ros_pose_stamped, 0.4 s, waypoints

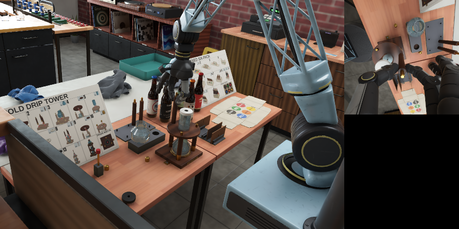R 638 -76 261, 4 0 -100, 97 -24 4, 14, tips 0 -19 175, 30 95 176, 0 18 177, -30 103 174. Base. Camera -95 791 772, 58 -67 -46, -72 -69 10
pose: {position: {x: 0.6383, y: -0.0760, z: 0.2608}, orientation: {x: 0.788, y: 0.615, z: 0.015, w: 0.012}}
gripper: {position: 0.0137}
thumb: {thumb_x: 0.0000, thumb_y: -0.0189, thumb_z: 0.1749}
index: {index_x: 0.0303, index_y: 0.0948, index_z: 0.1760}
middle: {middle_x: 0.0000, middle_y: 0.0181, middle_z: 0.1773}
ring: {ring_x: -0.0303, ring_y: 0.1029, ring_z: 0.1735}
base: {forward: 0.0000, left: 0.0000, turn_left: 0.000}

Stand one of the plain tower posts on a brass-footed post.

pose: {position: {x: 0.6383, y: -0.0759, z: 0.2600}, orientation: {x: 0.787, y: 0.617, z: 0.015, w: 0.011}}
gripper: {position: 0.0186}
thumb: {thumb_x: 0.0000, thumb_y: -0.0222, thumb_z: 0.1746}
index: {index_x: 0.0303, index_y: 0.0974, index_z: 0.1745}
middle: {middle_x: 0.0000, middle_y: 0.0212, middle_z: 0.1770}
ring: {ring_x: -0.0303, ring_y: 0.1028, ring_z: 0.1738}
base: {forward: -0.0002, left: 0.0000, turn_left: 0.000}
